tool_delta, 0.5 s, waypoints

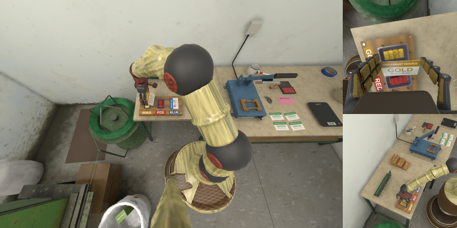R -183 709 483, -4 100 7, 10 -7 99, 102. Base. Camera 1603, 0 90 44, 100 0 0

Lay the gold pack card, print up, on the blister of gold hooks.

R528480520508495488498 B500500500
